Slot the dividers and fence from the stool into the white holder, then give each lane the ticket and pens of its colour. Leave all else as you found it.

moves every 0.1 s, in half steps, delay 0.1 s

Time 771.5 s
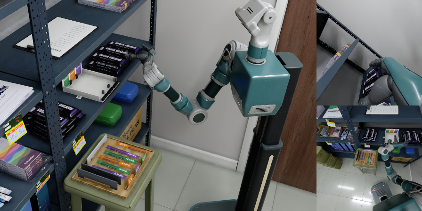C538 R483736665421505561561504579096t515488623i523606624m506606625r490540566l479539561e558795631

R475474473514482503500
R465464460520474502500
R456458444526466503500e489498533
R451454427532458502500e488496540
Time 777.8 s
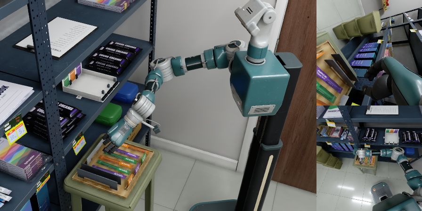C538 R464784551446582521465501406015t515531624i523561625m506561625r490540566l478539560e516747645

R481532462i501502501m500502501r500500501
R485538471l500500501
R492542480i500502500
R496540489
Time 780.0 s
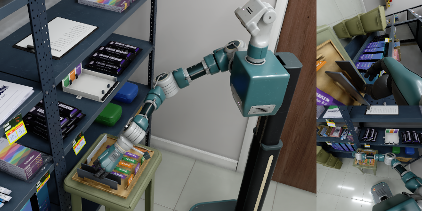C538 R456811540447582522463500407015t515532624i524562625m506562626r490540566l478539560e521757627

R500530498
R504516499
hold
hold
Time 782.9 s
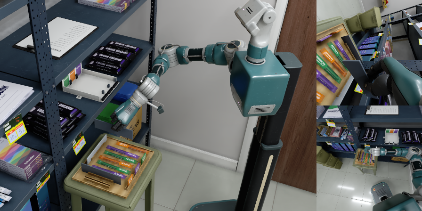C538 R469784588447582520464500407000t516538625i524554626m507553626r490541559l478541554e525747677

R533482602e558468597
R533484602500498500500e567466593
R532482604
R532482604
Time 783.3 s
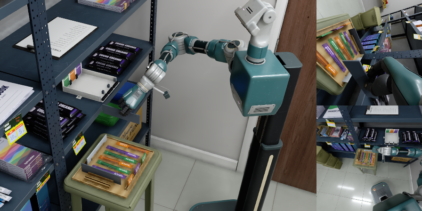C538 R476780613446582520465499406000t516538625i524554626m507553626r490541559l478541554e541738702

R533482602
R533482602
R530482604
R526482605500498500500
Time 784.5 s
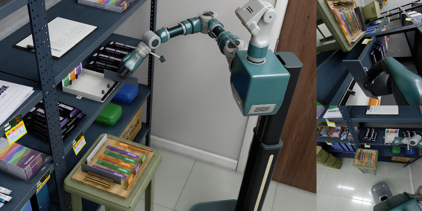C538 R467773669446582519466500406000t516538625i524554626m507553626r490541559l478541554e572722722

R404500542e431524470
R408500541e429522465
R420500535e437516467
R435498530
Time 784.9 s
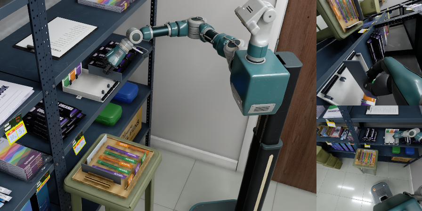C538 R444774679446582519466499406000t516538625i524554626m507553626r490541559l478541554e555728714

R451496521
R467498514502500500500
R485498505
hold
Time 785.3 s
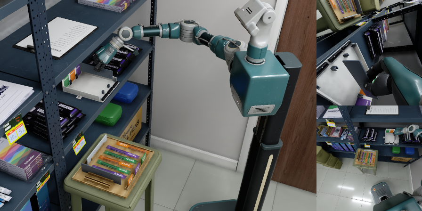C538 R436774683446582519466500406000t516538625i524554626m507553626r490541559l478541554e548730710

Rt501508497i500497499
R504498499
R500500498
R491512502502498502500
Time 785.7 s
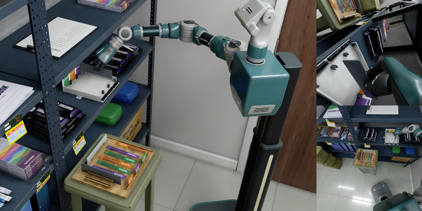C538 R436774683446582519466500406000t516539624i525554626m507553626r490541559l478541554e549730710

R485522505
R480530508502496500500
R480528506504496501500
R489518504
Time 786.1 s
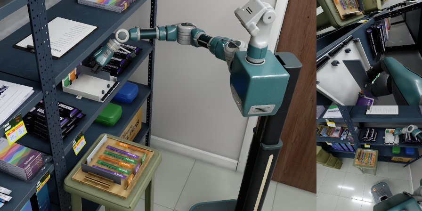C538 R432780685445581519469501405000t516539624i525554626m507553626r490541559l478541554e544733706

R498506500
R504506499
R505514497
R502520498
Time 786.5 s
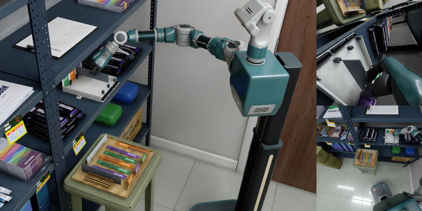C538 R431782685445581519469502405000t516539624i525554626m507553626r490541559l478541554e544734706

R502520498
R502520498
R500520500
R500518500
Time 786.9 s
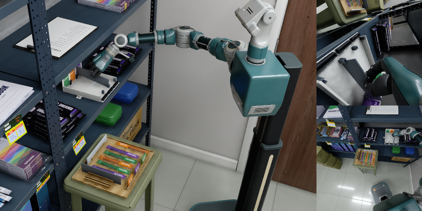C538 R431786685444581519469501405000t516539624i525554626m507553626r490541559l478541554e544736705

R500516500
R502510498
hold
hold
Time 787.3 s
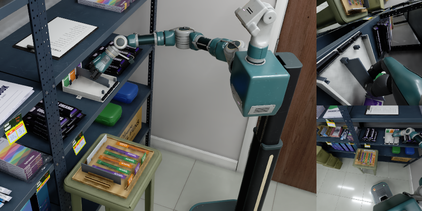C538 R431788685444581519469501405000t515539624i525554626m507553625r490541559l478541554e543737705

R502488498
R504474499498500498500
R505466497495500495500
R507470495492498490500
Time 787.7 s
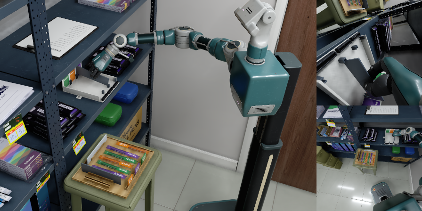C538 R431784685446582518469501405000t515539624i525554626m507553626r490541559l478541554e543735705

R509480496492496488500
R507486495494498491500
hold
R503496496498500498500
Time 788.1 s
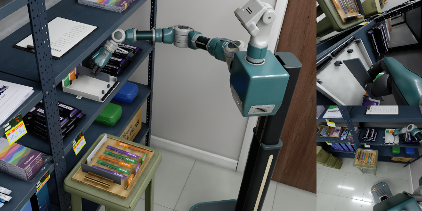C538 R432782685451586514470498405000t515539624i525554626m507553626r490541559l478541554e541734704

R504498499
hold
Rt502508498
hold
R498500500
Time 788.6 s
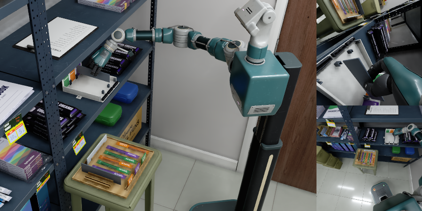C538 R432782685452587513471498404000t516539624i525554626m507553626r490541559l478541554e541734703

R491502502498498498500
R489502502497496495500
R496502499
R502506498
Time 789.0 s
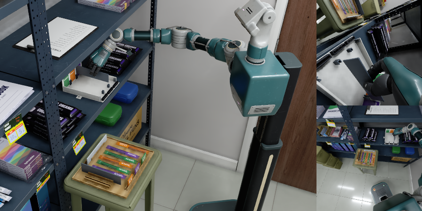C538 R430783685453588511472497404000t516539625i525554626m507553626r490541559l478541554e538735700

R506512499
R504518499
R503520496
R503520496
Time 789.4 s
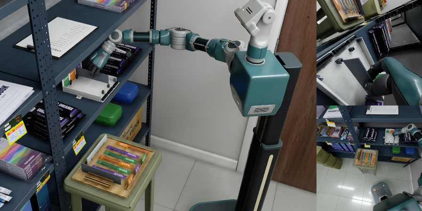C538 R430786685453588511472497404000t516539625i525554626m507553626r490541559l478541554e538737699

R504520499
R504514499
hold
hold
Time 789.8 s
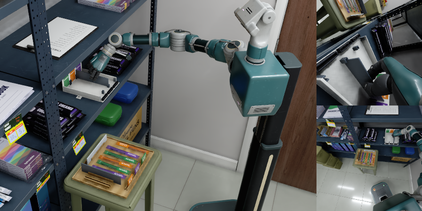C538 R430790686453588511472497404000t516539625i525554626m507553626r490541559l478541554e537738699

hold
hold
hold
R505496497
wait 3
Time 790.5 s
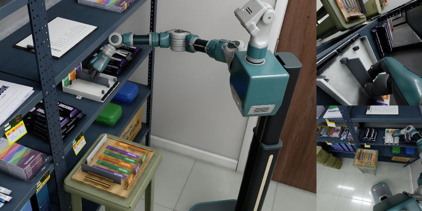C538 R430790685453588511472497404000t516539625i525554626m507553626r490541559l478541554e538738699

Rt501504499i499498499m500498499
Rt499500500i500499500m500499500
Rt500499500i500501500m500501500
Rt500498500i500502500m500502500
Rt500498500i500503500m500503500
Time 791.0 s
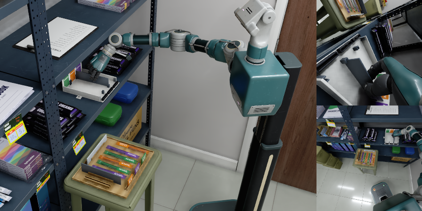C538 R430790685453588511472497404002t516537625i525555626m507554626r490541559l478541554e538738699

Rt500498500i500503500m500503500
Rt500495500i500506500m500507500r500500502l500500502
Ri499505500r500501503l500499504
Ri499503500r500500504
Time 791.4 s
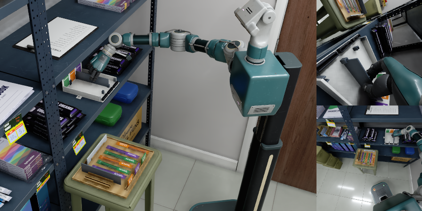C538 R430790685453588511472497404012t516533625i525560626m507560626r490541560l478540555e538738699

Rr500500502l501499503
Rm499500499r500500502
Rr500500502
R505490497t499500500l500500501e498490498
R507474493r500499501
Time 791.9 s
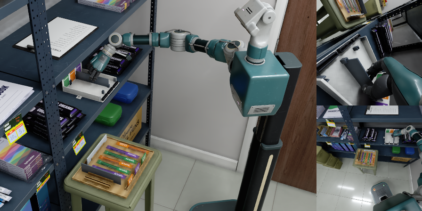C538 R430790685453588511472497404016t516531625i524562626m506562625r490541564l479539559e538737699

R522464484r500499501
R543470468
R565480452502502500500
R580490436500502502500r500500501
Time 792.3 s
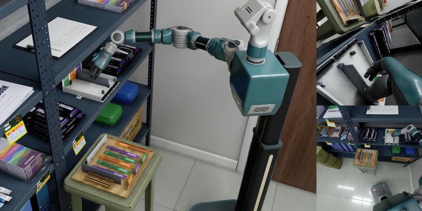C538 R436784681453588512472498404016t515531625i524562626m506562625r490540565l478539559e545734707

R588494428
R590498426500500502500
R587498423
R587498422500502500500
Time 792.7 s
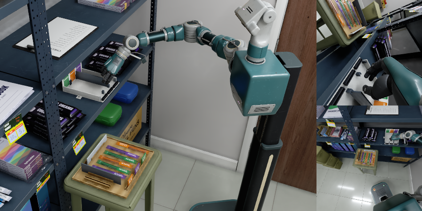C538 R451783669452587513471498404016t514531625i524562626m506562625r490540566l478539559e555731714

R580498416500502500500
R571500408
R556504401500502502500
R540508392502502502500e469512484
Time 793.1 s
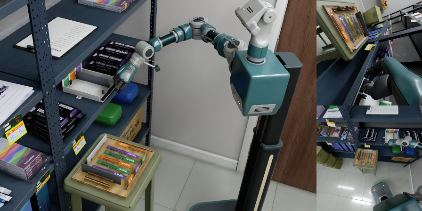C538 R467783652452586514470498405016t514531625i524562626m506562625r490540566l478539559e561729717

R524510389
R509510385502502502500
R500514388
R494514387502502502500
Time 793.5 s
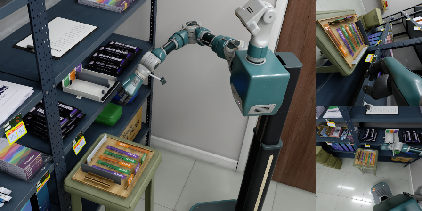C538 R472785627450585516468499405016t514531625i524562626m506562625r490540566l478539559e547736708

R492512388502504502500
R490512388502504502500
R490514388501502504500e437534416
R490514388501502504500
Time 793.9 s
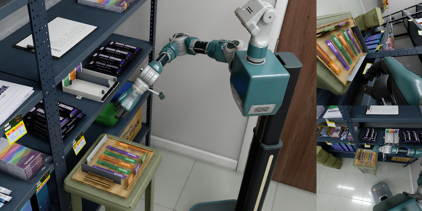C538 R470788604450585518466499406016t514531625i524562626m506562625r490540566l478539559e533745691

R492512388501502504500
R492512388502502502500
R492514388502502502500
R490512388503502505500
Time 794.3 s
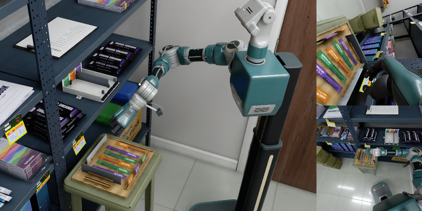C538 R468791584449584519464500407016t514531625i524562626m506562625r490540566l478539559e525750676

R491518390e474514395
R493524394501502504500e482512398
R494534409
R494542427
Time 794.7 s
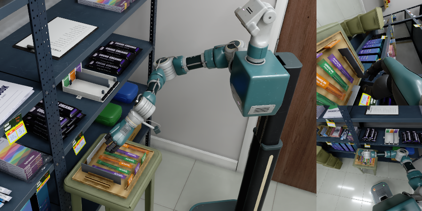C538 R465796559447582522462500407016t514531625i524562626m506562625r490540566l478539559e519754649

R496542448
R499532463
R500520478
R502510490
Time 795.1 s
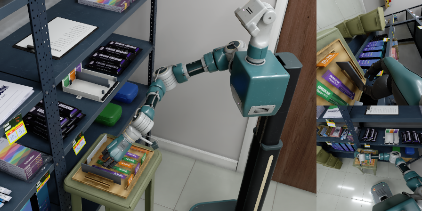C538 R464803549447582522462500407016t514531625i524562626m506562625r490540566l478539559e520757641

hold
hold
hold
hold
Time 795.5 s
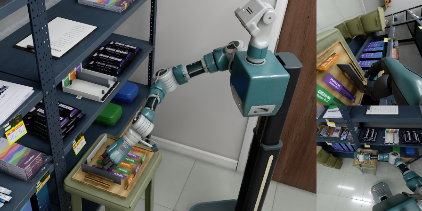C538 R464805548447582521463500407016t514531625i524562626m506562625r490540566l478539559e520758639

hold
R500500500
hold
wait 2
R494510499
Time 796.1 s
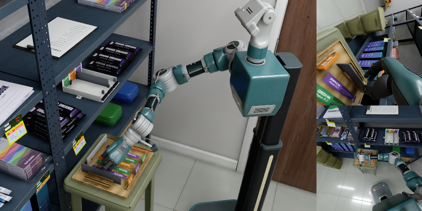C538 R463805548447582521462500407016t514531625i524562626m506562625r490540566l478539559e520758640

R484522497
R478536496
R478542496
R488540498
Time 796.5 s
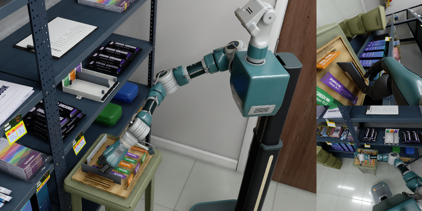C538 R459811548447582521462500407016t514531625i524562626m506562625r490540566l478539559e521760637

R498530500
R502516498
hold
hold
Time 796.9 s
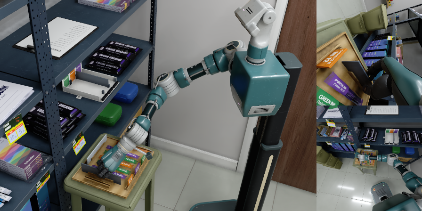C538 R458816548447582521462500407016t514531625i524562626m506562625r490540566l478539559e522761636

hold
Rt501507499i500494499m500495500
hold
Rt500506500i500494500m500495500
Rt500504500i500496500m500495500
Rt500503500i500496500m500495500
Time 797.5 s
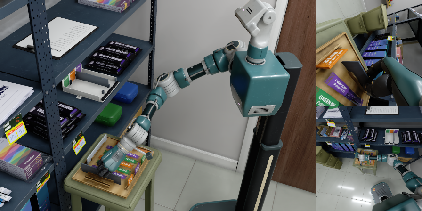C538 R458816548447582521462500407004t515538624i524556625m506557625r490540566l478539559e522761636

Rt500499500i500499500m500495500
Rt500504499i499499499m500499499
Rt501508498i499498499r500500497l501500498
R502490498
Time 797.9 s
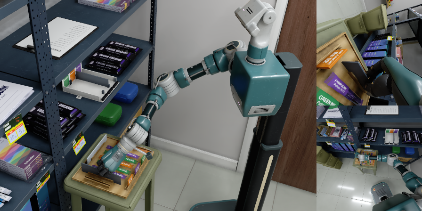C538 R458816548447582521462500407002t515538625i524554625m506554625r490540566l478539559e522761636

R502474498i500497499m500497499r500500497l501500497
R502450498t500505498i499496499m500496498r500500497
R502430498l500500498e482464507
R504418509r500500497l500501498
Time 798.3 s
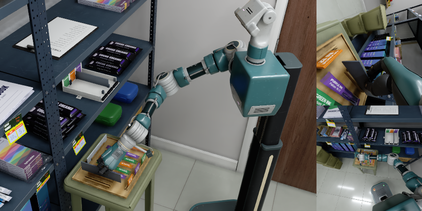C538 R458809548447582521463500407001t515539624i524555625m507555625r490540562l479539556e520757637

R510412531
R517426558
R524450584i500497499r500501499l500501499
R529472600
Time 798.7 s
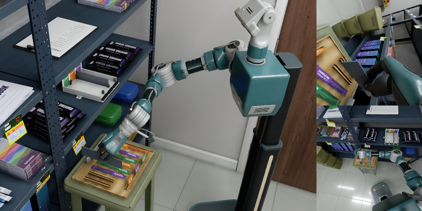C538 R460794554447582521463500407001t515539624i523554625m507555625r490540560l479540554e518752645

R530480604e516486605
R530482606
R530482606
R532484604
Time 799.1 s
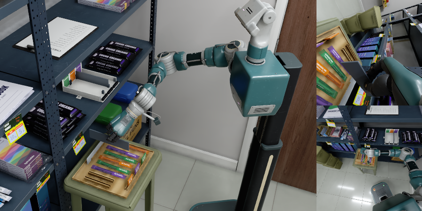C538 R466788578446582521463499407001t515539624i524554625m507555625r490541559l478541554e523749673

R532484604
R530484606502498498500
R528482606
R530482604e565458593
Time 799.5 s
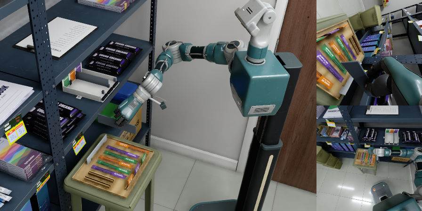C538 R472785601446582521464500407001t515539624i524554625m507555625r490541559l478541554e534744693

R530482604
R528482606
R524482605500500500500
R512484604
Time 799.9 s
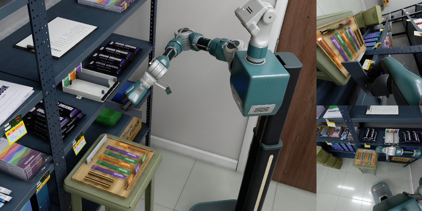C538 R478781623446582521464500407001t515539624i524554625m507555625r490541559l478541554e551735710

R495484605
R470486600
R445490591
R424496575
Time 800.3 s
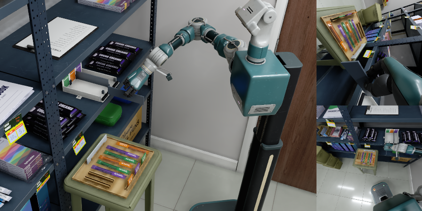C538 R475778645446582521464500407001t515539624i524554625m507555625r490541559l478541554e562728718

R411498560
R404500550
R403500546
R403500544e445512467
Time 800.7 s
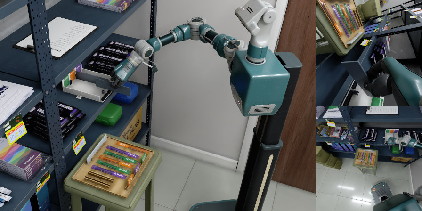C538 R455779657447582521464500407001t515539624i524554625m507555625r490541559l478541554e555730714

R405500544e442510462
R414498542
R426498534
R444498525
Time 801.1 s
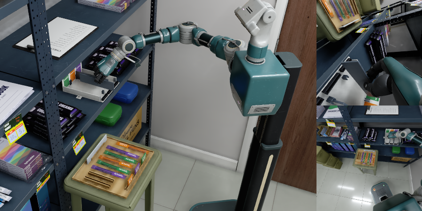C538 R438779666447582520464500407001t515539624i524554625m507555625r490541559l478541554e546732708

R460500518
R477498512t501506499m499498500
R491498504
hold
